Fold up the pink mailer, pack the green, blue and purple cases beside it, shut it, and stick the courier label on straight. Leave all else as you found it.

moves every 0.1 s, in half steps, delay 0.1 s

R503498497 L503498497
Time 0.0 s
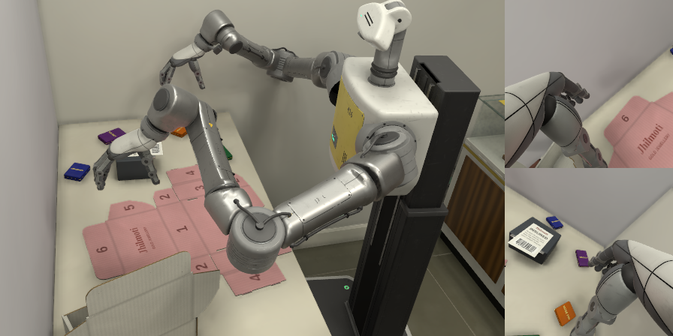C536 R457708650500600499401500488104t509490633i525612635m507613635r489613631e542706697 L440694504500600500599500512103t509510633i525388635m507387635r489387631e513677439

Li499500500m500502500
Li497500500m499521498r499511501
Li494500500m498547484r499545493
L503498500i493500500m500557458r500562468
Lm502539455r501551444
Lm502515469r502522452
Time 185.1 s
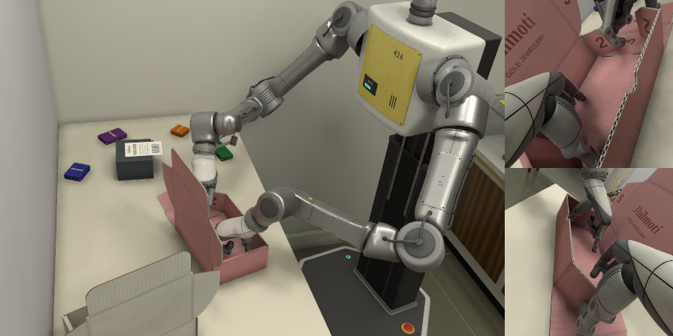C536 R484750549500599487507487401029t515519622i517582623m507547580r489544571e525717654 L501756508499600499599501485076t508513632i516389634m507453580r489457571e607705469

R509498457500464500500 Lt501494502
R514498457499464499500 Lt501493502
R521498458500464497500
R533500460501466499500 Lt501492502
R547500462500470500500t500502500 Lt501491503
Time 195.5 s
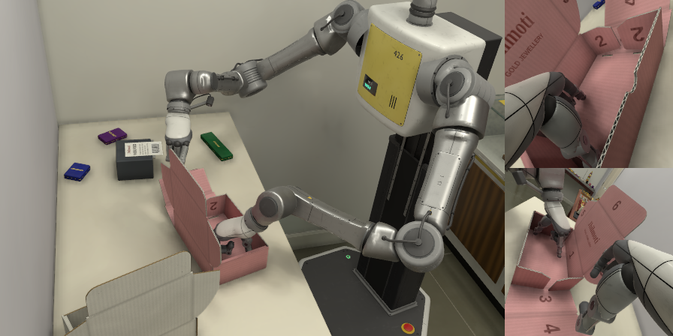C536 R465721556500598482502482402028t515520622i517582623m507547580r489544571e510702658 L501756508500600499599499485074t509510633i517386634m507453580r489457571e606704469

Lt501489503
hold
Lt501490502
hold
Rt500499501i500501502
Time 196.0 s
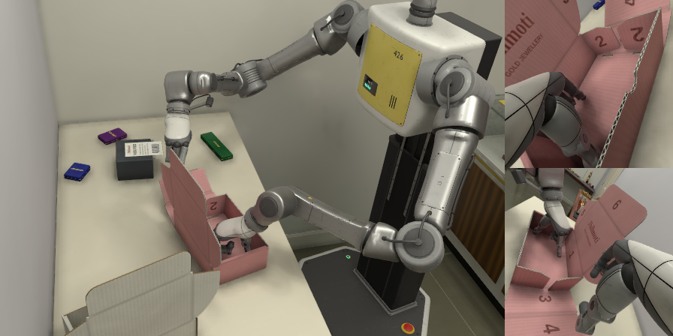C536 R465722556500598482502482402028t515520622i517582623m507547580r489544571e510702657 L501756508500600499599500485074t509510633i516386634m507453580r489457571e607704469

Rt499494507i499508508
Rt496484511i499518511
Rt495476510i500524508
Rt496479504i501519502
hold
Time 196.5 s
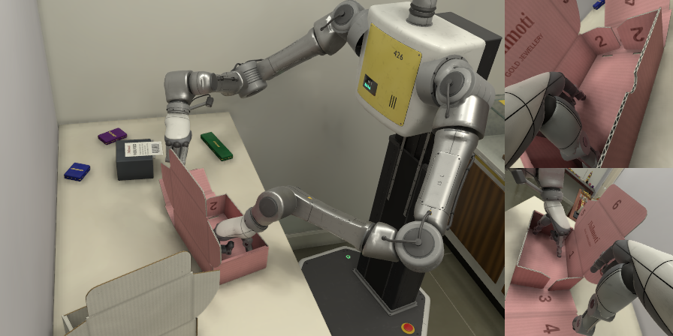C536 R465722556500598482502482402062t510499635i515607635m507547580r489544571e510702657 L501756508500600499599500485075t509511633i516386634m507453580r489457571e606704469

Rt499494498 Lt502490503
Ri500503499
Lt501491502
R500508518503506497500t501505501i500498500
R502520552502516491500t501509501i500494500
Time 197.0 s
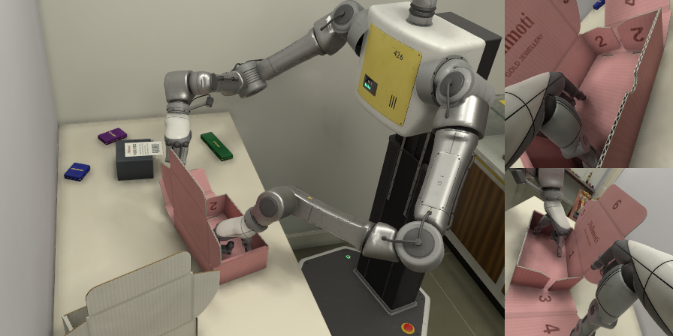C536 R465722556500598482502482402072t509490633i516610635m507547580r489544571e510702657 L501756508500600499599500485074t509511633i516386634m507453580r489457571e607704469

R502530576502522489500t502512501i500492500
R502530585502524489500t502511500i500493499 Lt501491502
R504530583502524489500t502510500i500492500
R502532582502526486500t502510500i500491500e544520555 Lt501492502
R501526562502520489500t502510500i500490500
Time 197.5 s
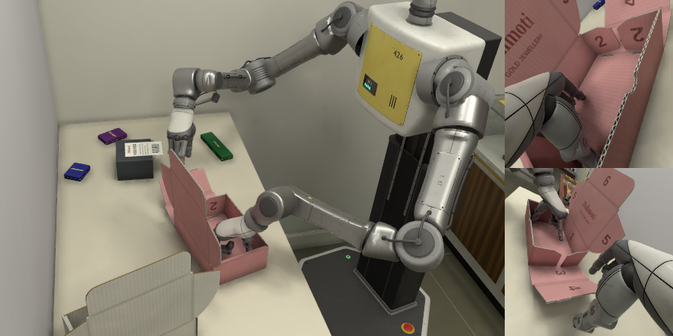C536 R466729575506598484481485403050t511506634i516598636m507547580r489544571e519706673 L501756508500600499599500485075t509511632i516386634m507453580r489457571e607704469

R500512527t501504500i500496500 Li502492496
R499502504t501503500i500496500 Lt501493502
Rt500502500i500496500
Rt501517498i502482498m500500497r500500498
Rt500499500i500499500m500500499r500499500 Lt501494501
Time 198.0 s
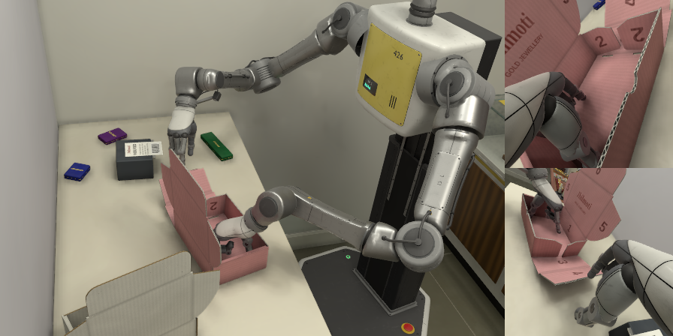C536 R466732584509598484472487405036t513515634i516587636m507547580r489544571e523708678 L501756508500600499599500485075t509511632i516387634m507453580r489457571e607704469

Rt499497500i499504500m500500501r500500501
Rr500500501
Lt501494501
hold
hold
Li502492496
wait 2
R496534507491506495500
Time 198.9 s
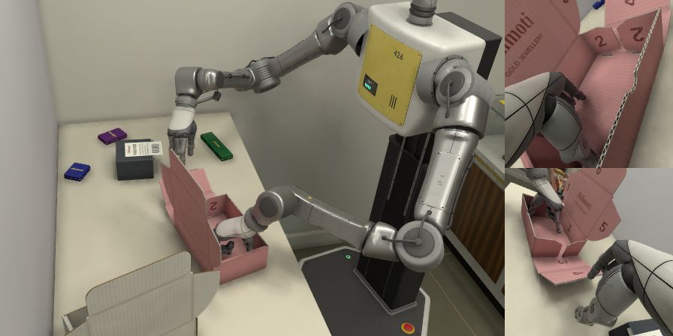C536 R466732584509598484472487405034t513516634i516586635m507547580r489543571e523708678 L501756508500600499599499485075t509511632i516386634m507453580r489457571e606704469

R494564510485510490500
R501562496487506491500
R511540475490498496500
R522508460494494500500
R529480449496490502500
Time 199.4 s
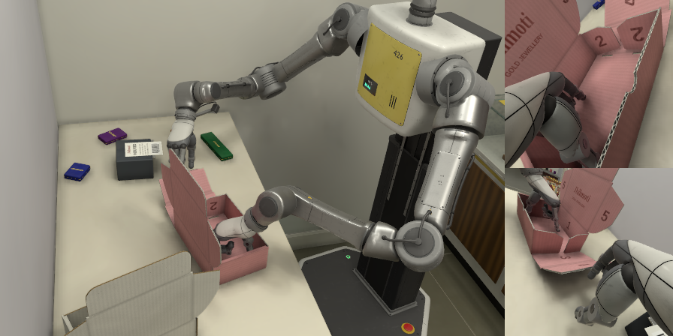C536 R467743582514596474468480407033t513516634i516585635m507547580r489543571e529713677 L501756508500600499599499485075t509511632i516386634m507453580r489457571e607704469

R532468443496488502500i501501500
R532468443494484500500
R526472443493476505500
R521476443492470506500
R519482442492466509500
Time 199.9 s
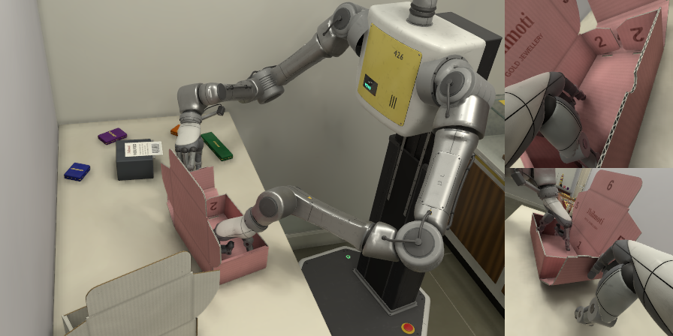C536 R474736570516594471478475406034t513516634i516586635m507547580r489543571e525713670 L501756508500600499599499485075t509511632i516386634m507453580r489457571e606704469

R519486442495464512500
R519492445499464513500i501501501
R517496448502466513500
R516502452507468514500
R512506457511468515500i500501500
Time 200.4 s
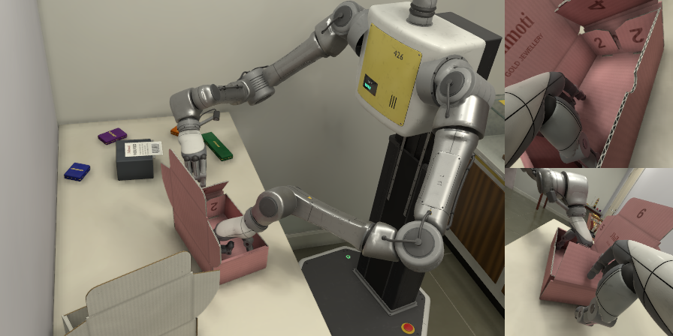C536 R480732553515595473516471406034t513516634i517585636m507547580r489543571e516708658 L501756508500600499599499485075t509511632i516386634m507453580r489457571e606704469

R506510463514468515500i500502500
R505516464511472512500i500505500
R501522474497482503500i500506500
R499522486484492494500i499506500
R500520494478498489500i499505500 Li502493497
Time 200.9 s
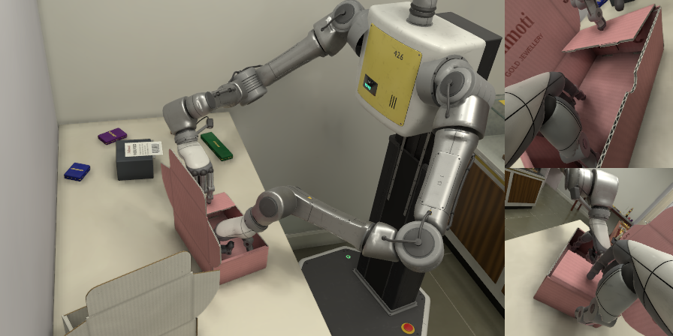C536 R482735544510598482542479412033t513516634i517585635m507547580r489543571e510703646 L501756508500600499599499485075t509511632i516386634m507453580r489457571e606704469

R502518494478500489500i499503500
R506512487484500491500
R509508481491502495500i500499500
R505506488
Ri500498500
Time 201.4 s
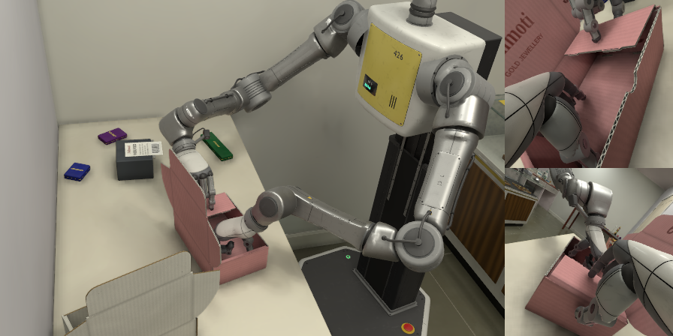C536 R483738541519593467542462417035t513516634i516589635m507547580r489543571e514707644 L501756508500600499599499485075t509511632i516386634m507453580r489457571e606704469

R500502500t500506500i501493500m500500499r500500499
Rt500507500i501492500m500500497r500500498
R499502499504500501500t500506500r500500497
R500504497515500508500t500507499i500494499m500500498
R501506493525498514500t500507499i500494499m500500499
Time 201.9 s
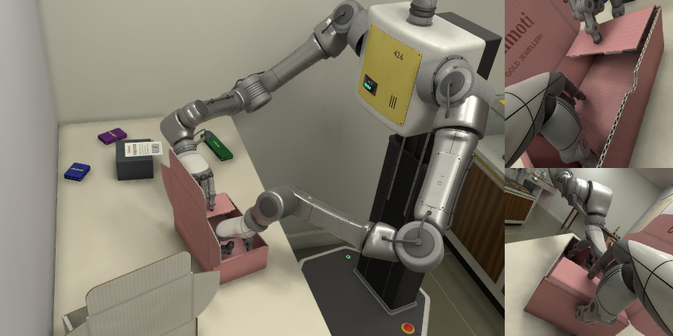C536 R484739540518592467541462417032t513518634i516585635m507547578r489543570e514707644 L501756508500600499599499485075t509511632i516386634m507453580r489457571e606704469

R501508493532500518500t500507499
R501506493534500519500t500508500i501494500
R501508493534500519500t501509499i501493499m500500499
R501510493532500518500t501510499i501492499r500501499
R501512496532500518500t501512498i501491499m500500499
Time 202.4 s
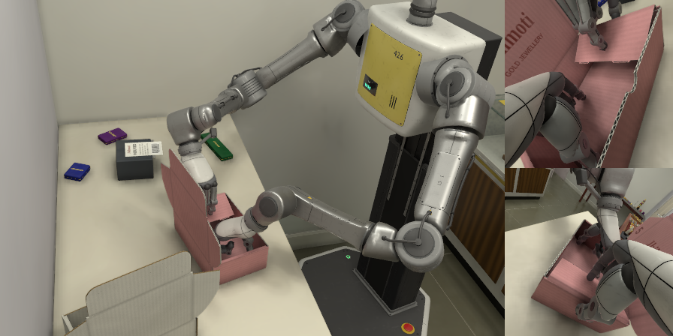C536 R484740539505600492545490411027t514521634i516581635m507547577r489543568e509701639 L501756508500600499599499485075t509511632i516386634m507453580r489457571e606704469

R501514496532500518500t501512498i501491499m500500499
R500516497531498517500t501513498i501491499r500500499
R499518499526498513500t501514497i501491498m500500499
R500520500520500510500t501516497i501491498
R500520500515498508500t501516497i501491498r500500499
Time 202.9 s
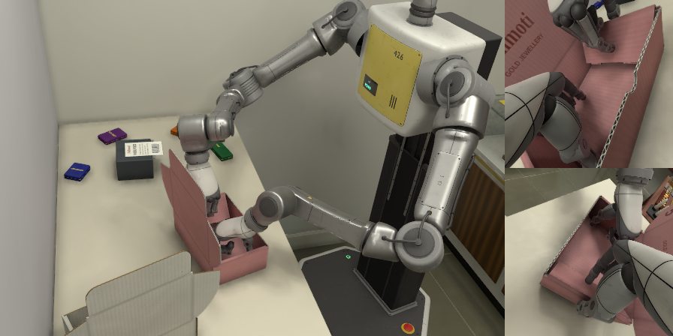C536 R483744540487597523544526414016t515527633i518571634m507547575r489544567e505696630 L501756508500600499599499485075t509511632i516386634m507453580r489457571e606704469

R499518501509498502500t501517496m500500499
R499516504503498500500t501518495i500493498
R500516503t501519495i500493499
R500516503501498499500t501519495i501493499
R499516501501496499500t501520494i501492498m500500499r500501499
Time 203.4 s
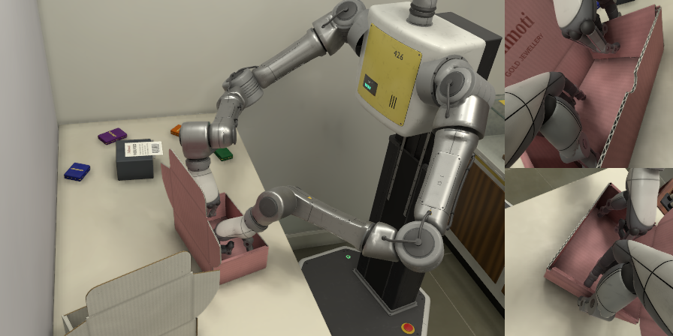C536 R482747541483594530543534416006t516533633i518563632m507547574r489544566e505695627 L501756508500600499599500485075t509511632i516386634m507453580r489457571e606704469

R497516503501496499500t501522493i501490497 Li501493497
Rt501523493i501490497
R500514503501498499500t501524492i501490497r500500499
Rt501525491i502489496m500501499
R500514500501500499500t501525491i502488496
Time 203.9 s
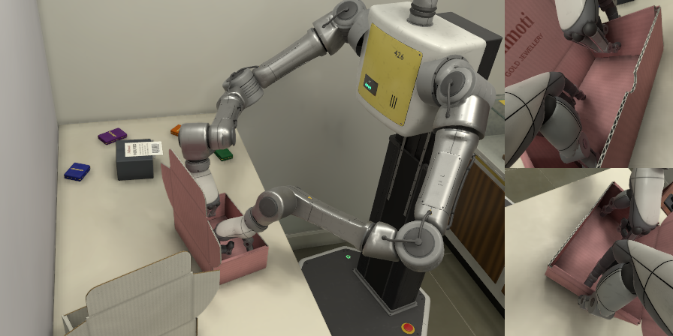C536 R482748542483594530545535418003t516535633i518561632m507547573r489545565e505695627 L501756508500600499599499485075t509511632i516386633m507453580r489457571e606704469

Rt501526490i502487495
Rt501527489i502486495r500500499
Rt502528488i503486494
Rt502529488i503485494m500500499
R501512501t502530488i503484493
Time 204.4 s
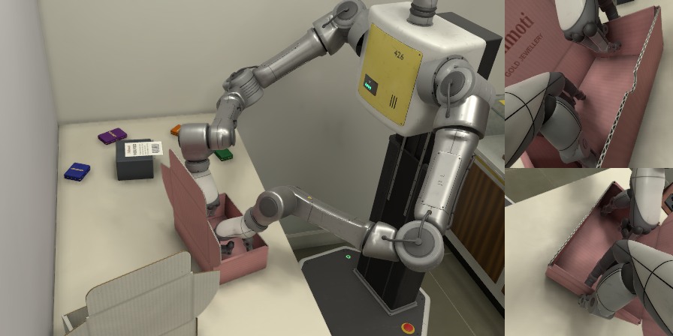C536 R482748542483594530545535418002t516535633i518560632m507548572r489545563e505695627 L501756508500600499599499485075t509511632i516386633m507453580r489457571e606704469

Rt502530487i502483493
Rt502530487i502482492m500500499r500501499 Li502494497
Rt501529488i502483493r500501498
Rt501525491i503487495m500501498
R500508503496500496500t500520493i502492497m500501498r500501498
R499502504490500494500t499518494i501494498
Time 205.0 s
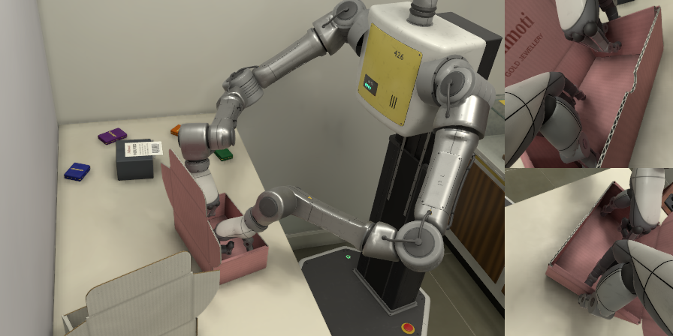C536 R482748542483594530546534418002t516536633i519560632m507548569r489546561e505695627 L501756508500600499599499485075t509511632i516386634m507453580r489457571e606704469

R498500506488498492500t499516495i500496499m500500499
R498496506487498491500t499513496
R498494506482500490500t498512496i500495498
R498494506479500487500t499513496i501491498
R498494506478500489500t498512497
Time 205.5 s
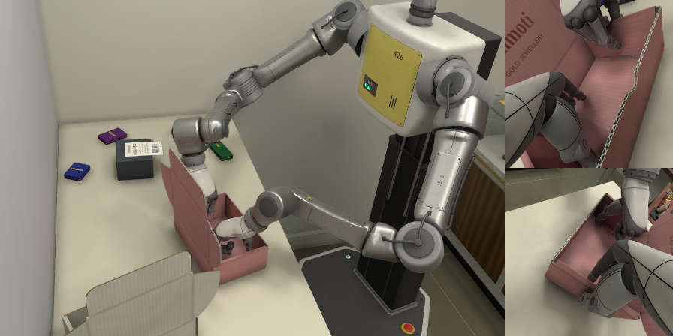C536 R481747543491598516548519414002t517538632i517564634m507549568r489547560e506697633 L501756508500600499599499485075t509511632i516386634m507453580r489457571e606704469

R498494506477500487500t498511497
R498494506475500486500t498511496i502489496
R496496507475500486500t498512496i502488496
R496498507475500486500t497512496i501489496
R498502506474500485500t498512496
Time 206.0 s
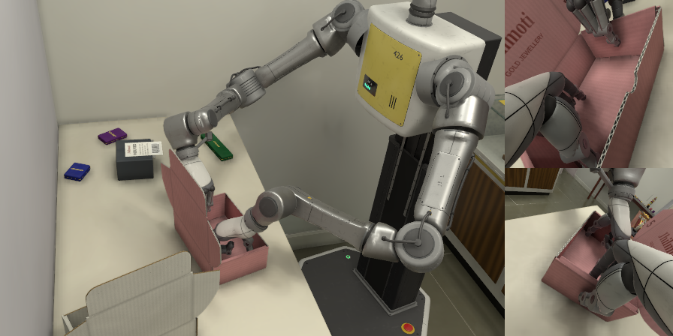C536 R481746543503600494549493413001t517539633i518564635m507549568r489547560e508701640 L501756508500600499599500485075t509511632i517386634m507453580r489457571e607704469

R498506506472500483500t497511496
R496508507472502483500t497512496
R496508504482500490500t497512496
R497508503494500495500t497513496 Li501493497
R499508501t497513496
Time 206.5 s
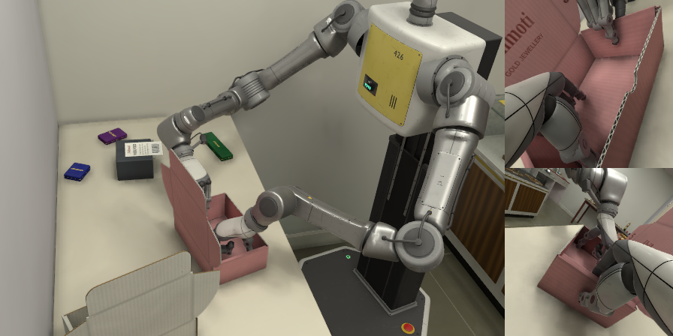C536 R481746543514595473547470417002t517538633i517563634m507550568r489547560e512705644 L501756508500600499599499485075t509511632i516386634m507453580r489457571e606704469

Rt497512496
Rt497515495i502488496
Rt499526489i504477490m500498501r500499501
R500510500t501537481i507467482
R501510499t501537481m500499500
Rt501537481i503469482r500501499
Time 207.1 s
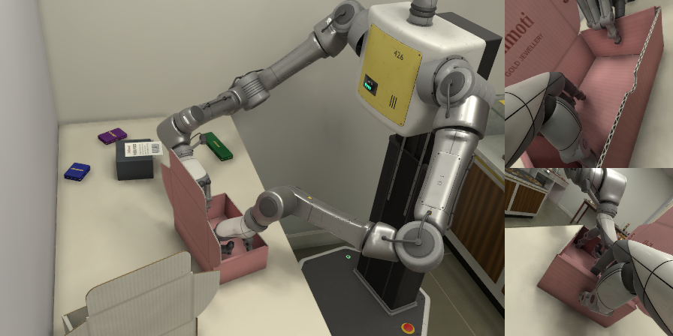C536 R481746543514595473547469417000t517539633i521561634m507549568r489546561e512706644 L501756508500600499599499485075t509511632i516386634m507453580r489457571e606704469

R503510497t501537481
Rt501537481i506469482
Rt501537481 Li502494497
Rt501537481
Rt501537481
Rt501537481
Rt500536482i505470483
R503514497t499532485i504474486
R503520497t499529487i504476488
R503524497t498527488i503478489
R503530497t503526489m500499500
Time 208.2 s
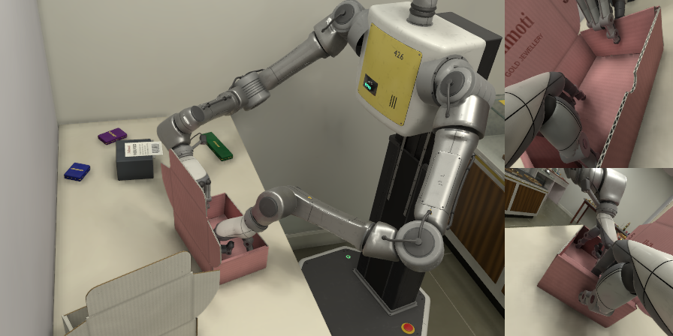C536 R481746543514595473547469417000t517539633i519560634m507550568r489547560e512706644 L501756508500600499599499485075t509511632i516386634m507453580r489457571e606704469

Rt502525490i503480490
R503530497t502524490i503481491
R503530497t502524491
Rt502523491i495482491
Rt502523491i490485493
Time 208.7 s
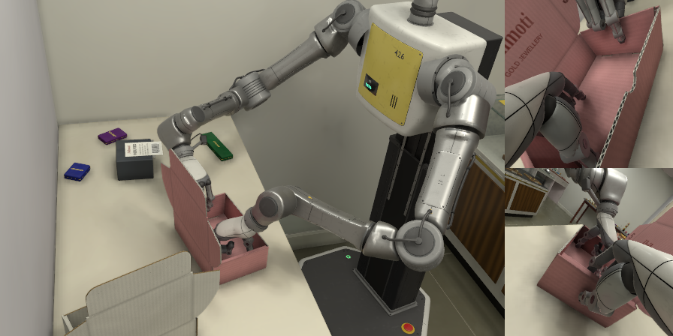C536 R481746543513595472547469417000t517539633i530558634m507551567r489547560e512706643 L501756508500600498599499485075t509510632i516386633m507453580r489457571e606704469

Rt502523491i496483491
Rt502522492i503483493
R503532497t501518494i502486494
R503536497t501516495i501489495
R503540497t501514495i502491496
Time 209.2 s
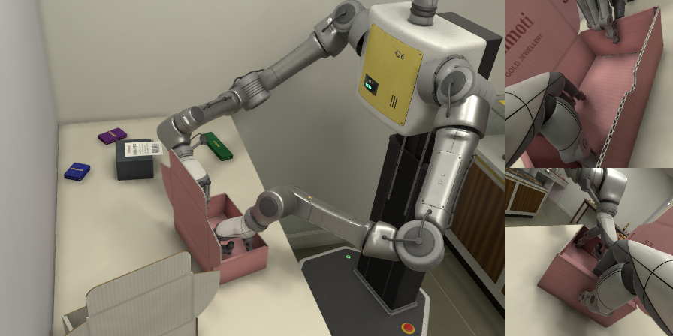C536 R481746543514595473547469417000t517539633i518559634m507551567r489547560e512706643 L501756508500600498599499485075t509510632i516386633m507453580r489457571e606704469

R503544497t501513496i501492497
R503546497t501512496i501492497
Rt501512497i501493497
Rt501512497
Rt501512498
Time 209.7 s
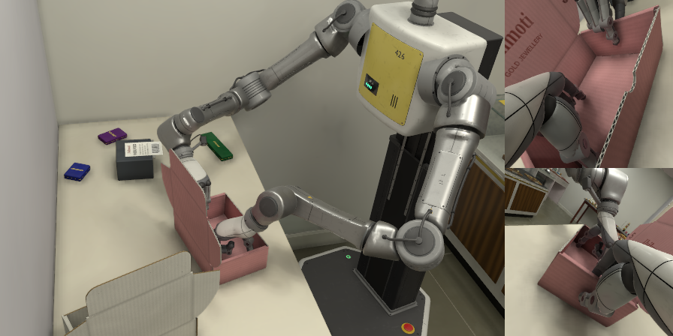C536 R481747543514595472547469417001t517539633i518560634m507551568r489547560e512706643 L501756508501600498599499485074t509510632i516385633m507453580r489457571e606704469

Rt501512497i501494498
Rt501512497
Rt501512496 Li503495498
Rt501512497
R503534500t500507498i500497499m500499500
R501524499t500501500i500499500m500500501
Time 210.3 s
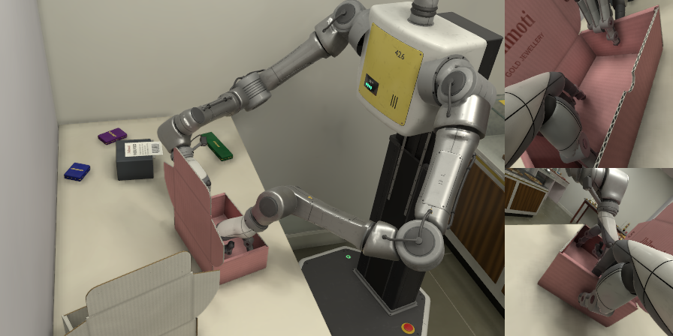C536 R481747543513595472547469417001t516538633i518559633m507551567r489547560e512706643 L501756508501600498599499485074t509510632i516385633m507453580r489457571e606704469

R500514500t500499500i500501500 Li502495498
R500504500
R500492500504502498500t500499500i500501500 Li502495498
R501480501507502501500i500501500
R501464501512502505500t499496500i499505500m500499501r500499501
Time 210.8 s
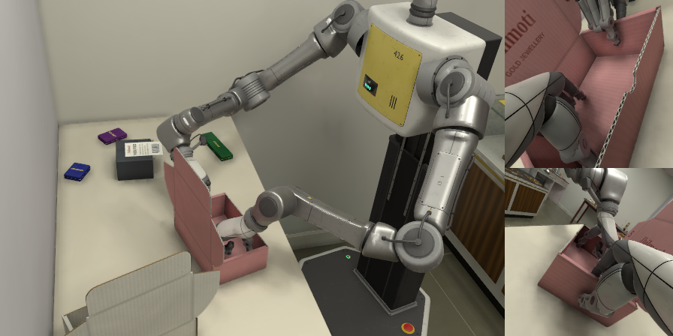C536 R481747543514595473547470417004t516535634i518561634m507551568r489547560e512706644 L501756508500600499599499485075t509511632i517386634m507453580r489457571e606704469

R503450503515506508500t499492500i499513501m500497505r500498505
R505446507517512507500t498489500i498516501m500499505r500497507 L503518500
R501454517516520506500t498488500i499515501m500498507r500498507 L501496501
R499468526512528505500t498488500i499512500m500500504r500499506e505504531 L500468503
R496486534506532502500t498489500i500510500m500499505 L499434504t500499501i500495498e487468478
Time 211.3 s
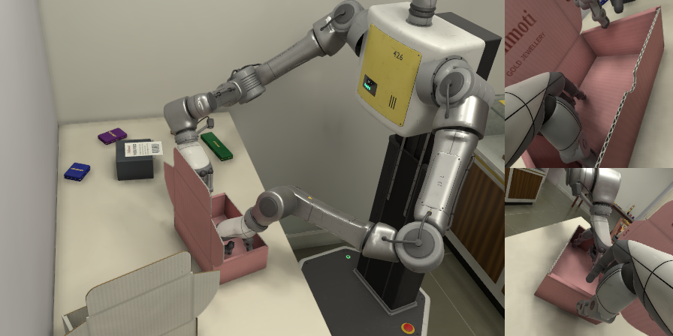C536 R481735545507599485541483411021t515526634i517576635m507549573r489544566e508701648 L501755507501600499599499485074t509510632i517386633m507453580r489457571e607704469

R497496543503534500500m500499504 L504412504t499503500i498500500
R496500544503536500500r500500501 L506406502t499504500i498503501
R494504540501536501500 L514418491501500501500
R492504539503536503500 L529440470500498503500
R495504539504536501500 L551460449500494506500
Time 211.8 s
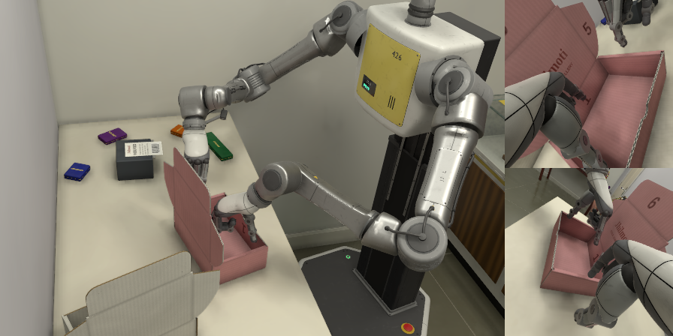C536 R479732555502599489511489401038t512513634i516588635m507547580r489544571e515706660 L501736508499600499599501485074t509510633i516386634m507453580r489457571e605695462

R495502539503536500500 L565474435502492507500
R496500531503528500500 L574482429502492507500
R498500517501514501500 L575488430502492504500
L574492429500490503500
L574496429500488503500
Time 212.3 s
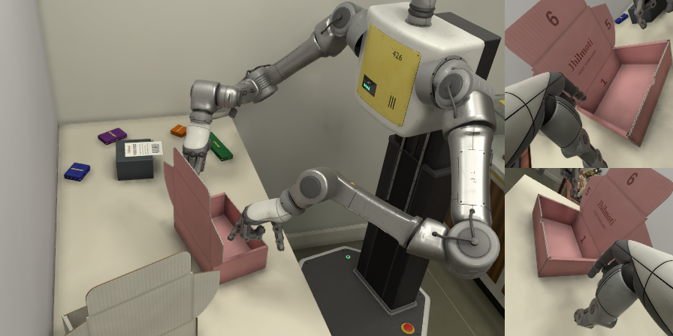C536 R477733565499600491481491402039t512513634i516588635m507547580r489544571e521710667 L519727490493600500599507492074t509510633i516387634m507453580r489457571e628688452

L577496432500488500500
L577496432500488500500
L575496433499488501500e587442489
L575496433499490501500e583438494
L561498447500492500500e564448498
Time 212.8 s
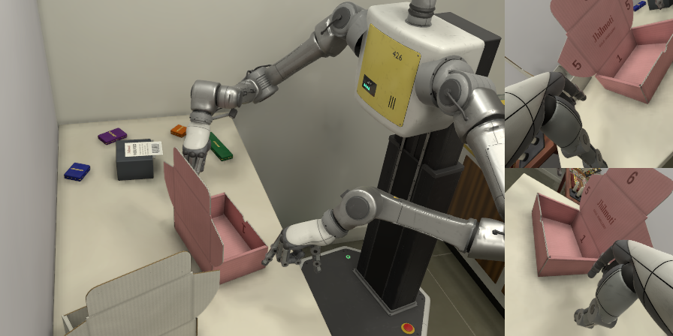C536 R476733564498600491481491402039t512513634i516588635m507547580r489544571e521710667 L537726473492600500600508502074t509510633i516387634m507453580r489457571e655676448

L531500474e527476500
hold
hold
L500498503
hold
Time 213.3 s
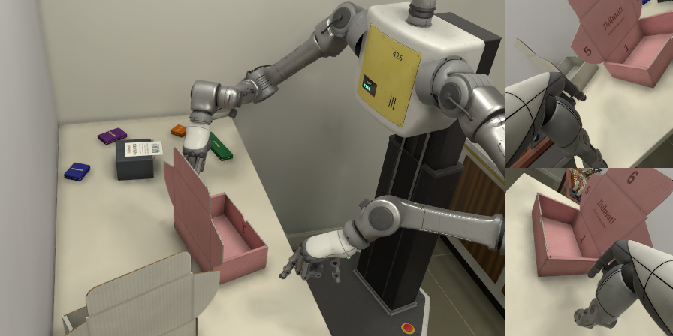C536 R476733564498600491481491402039t512513634i516588635m507547580r489544571e521711667 L547725464491600499599509507074t509510633i516387634m507453580r489457571e663669448

hold
R504498504
R504498504
hold
R502498504
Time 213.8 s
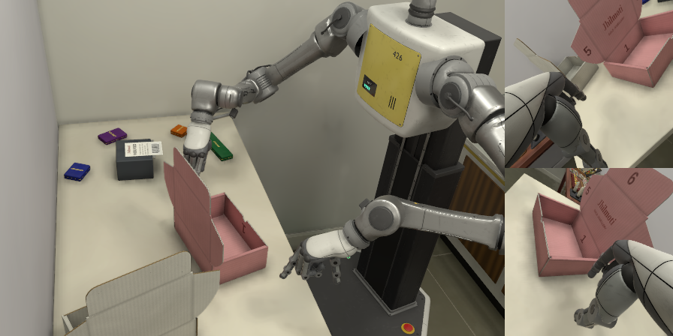C536 R477733565498600491481491402039t512513634i516588635m507547580r489544571e521711667 L547725464491600499599509507074t509510633i516387634m507453580r489457571e664668448

hold
hold
R501494501 L501494501
R501482501e500484494 L501482501e497486500
R500466503e500466494 L500464503e497470500
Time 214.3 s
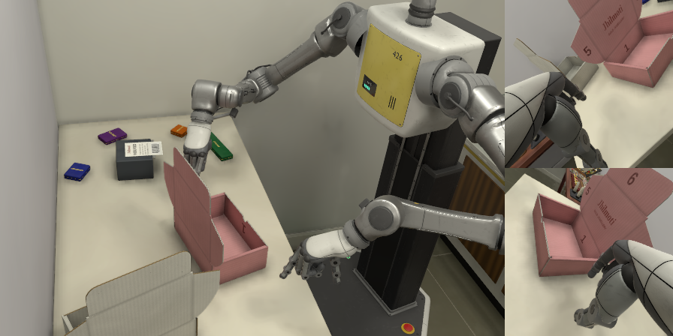C536 R477733565498600491481491402039t512513634i516588635m507547580r489544571e521711667 L547725464491600499599509507074t509510633i516387634m507453580r489457571e664668448

R500454503e498456496 L502452504e496458499
R503448503e494454498 L503448503e496454499
R501450501e494456498 L501450501e496456499
R500460503e498460496 L500458503e496462499
R500472503e503464497 L500470503e496472502
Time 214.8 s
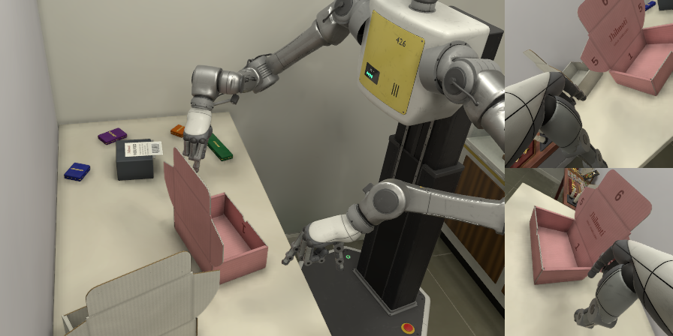C536 R477721565498600491481491402039t512513634i516588635m507547580r489544571e520700667 L548713464491600499599509507074t509510633i516387634m507453580r489457571e664657448

Re503478497 Le497488503
hold
hold
hold
hold
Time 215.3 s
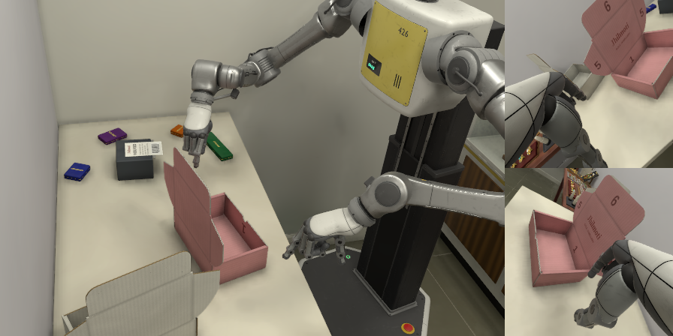C536 R477717565498600492481491402039t512513634i516588635m507547580r489544571e521695667 L547710464491600499599509507074t509510633i516387634m507453580r489457571e664653448

Re501504493
Re516520476
R501498501e530536457
Re534542447
Re534538447 L501498501
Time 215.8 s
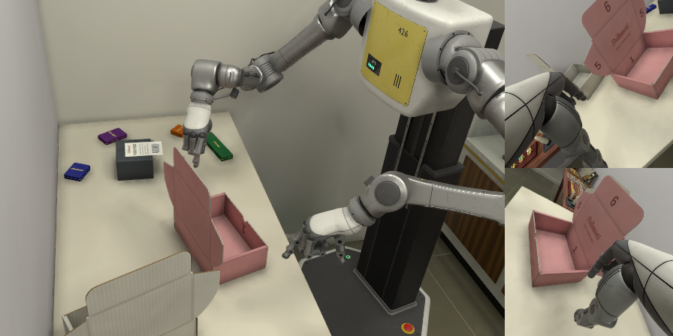C536 R477717565499600491481491402039t512513634i516588635m507547580r489544571e525699663 L547710464491600499599509507074t509510633i516387634m507453580r489457571e663653448

Re522522460
hold
hold
hold
hold
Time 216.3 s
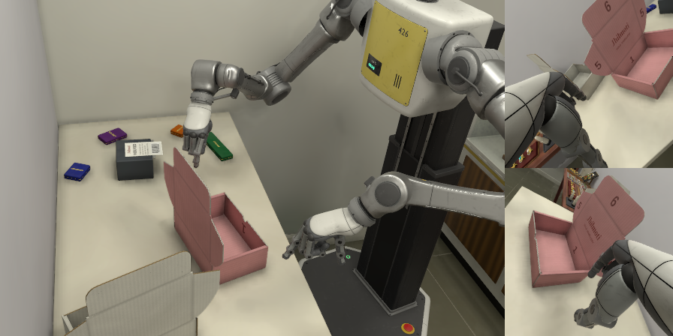C536 R477717565498600491481491402039t512513634i516588635m507547580r489544571e530705655 L547710464491600499599509507074t509510633i516387634m507453580r489457571e663653448

hold
Rt500499500i500503501m500500502
Rt499492501i503510502m499503519
Rt497484501i506516501m498521542
Rt497481499i506515500m499546547
Rt498486498i506513498m501559531
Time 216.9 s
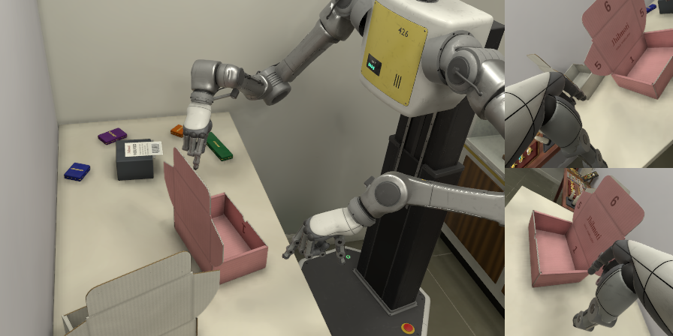C536 R477717565498600492481491402056t511504635i519600637m506551604r489544571e530705655 L547710464491600499599509507074t509510633i516387634m507453580r489457571e663653448

Rm502538510
Rm501521501
hold
R502500504t500503500i500499500m500497500
R502510531501512499500t501506500i500496500m500490500
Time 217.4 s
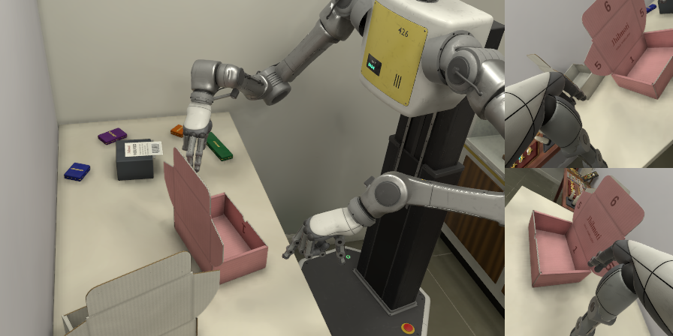C536 R477717565498600492481491402104t509490633i525612635m507611635r489544571e530705655 L547710464491600499599509507074t509510633i516387634m507453580r489457571e663653448

R500526564503528500500t501509500i500493500m500488500
R499532582503536500500t501509500i500491500m500489500
R500534585504538498500t502510500i500490500m500495500
R501536584504538498500i500494500m500495500e561526530
R501536584504538498500t501506500i500494500e564524527
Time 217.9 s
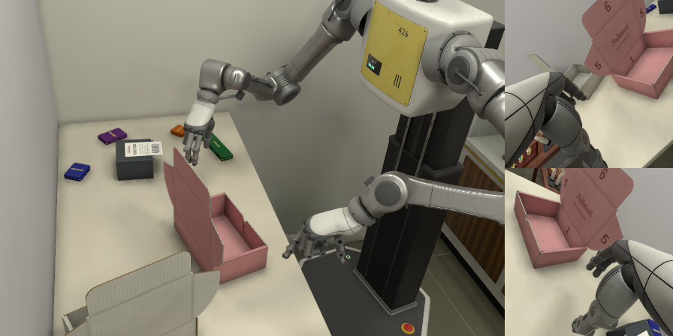C536 R476723578498600494461493408082t511501633i525602635m507597635r489544571e541710665 L547710464491600499599509507074t509510633i516387634m507453580r489457571e664653448

R505532588504536498500i500498500m500499500e563518532
R511528593503532500500t501511501i500494501m500496500r500500498e563514537
R517524598503530500500t500501500i500498500m501500500r499500500e566510540
R523522603503528497500t500498500r500500501e569506543
R528520605503526497500m500502500r500500501
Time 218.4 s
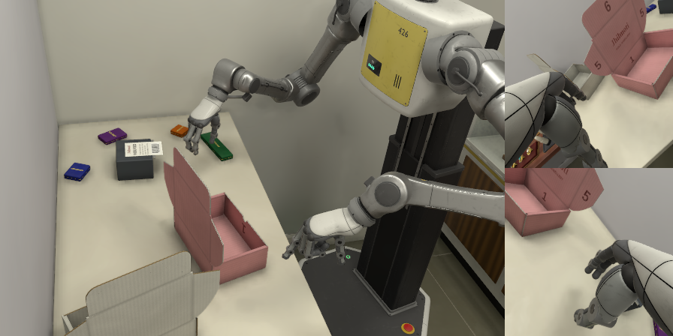C536 R478733605498600498431497428063t512513634i525593636m507592635r489544570e559715675 L547710464491600499599509507074t509510633i516387634m507453580r489457571e663653448

R532518606503526497500
R532516606504524498500
R532516603504524498500
R521512570501516499500
R507504528
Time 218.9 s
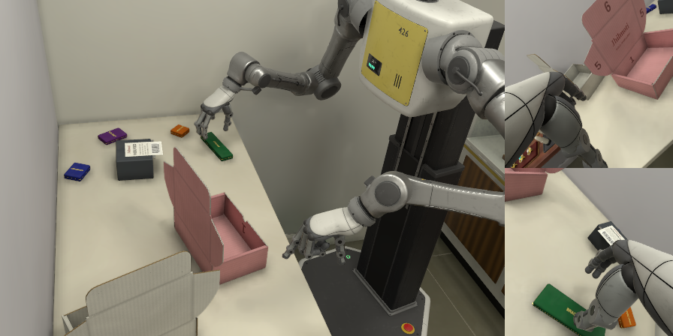C536 R485737631499600500417499445069t512509634i525594635m507594635r489544571e580713687 L547710464491600499599509507074t509510633i516387634m507453580r489457571e663653448

hold
hold
hold
hold
R504524504
